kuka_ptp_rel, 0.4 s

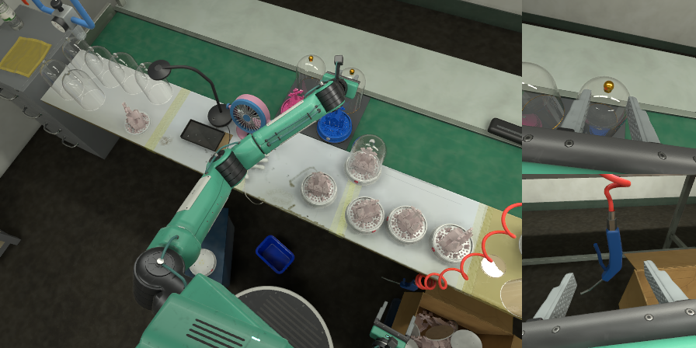R joints -5 44 -56 91 -82 -44 -63, 441 -282 594, 95 10 -30, 16 -97 16, 88. L joints 59 22 -41 63 12 -58 -138, 911 296 971, 81 18 -55, 22 -98 0, 46. Torso joints 637. Base. Camera 204 -63 2012, 23 32 -92, 63 -77 -11

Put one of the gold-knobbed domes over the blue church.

L: PTP_REL {A1 0.21, A2 -0.15, A3 -0.04, A4 -0.60, A5 -0.22, A6 0.50, A7 0.00}
